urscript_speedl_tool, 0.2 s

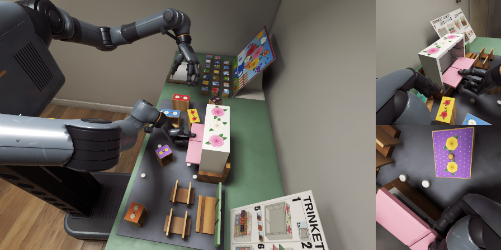R 29 604 434, 99 2 -12, -2 100 -5, 4, tips 17 36 123, 24 56 125, 6 56 125, -14 43 56. L -16 479 663, -29 91 -30, -72 0 69, 96, tips 17 11 122, 28 -100 125, 6 -106 125, -13 -40 67. Base. Camera 719, 1 77 64, 100 -2 0

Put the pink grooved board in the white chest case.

speedl(in_tool([0.002, 0.000, 0.114, 0.00, 0.00, 0.00]), a=5) # right
rq_move(255) # right
set_thumb([0.000, 0.000, 0.000]) # right
set_index([0.000, 0.000, 0.000]) # right
set_middle([0.000, 0.000, 0.000]) # right
set_ring([0.000, 0.000, 0.000]) # right
speedl(in_tool([0.000, 0.000, 0.000, 0.00, 0.00, 0.00]), a=5) # left
rq_move(0) # left
set_thumb([0.000, 0.000, 0.000]) # left
set_index([0.000, 0.000, 0.000]) # left
set_middle([0.000, 0.000, 0.000]) # left
set_ring([0.000, 0.000, 0.000]) # left
set_base([0.000, 0.000, 0.00])
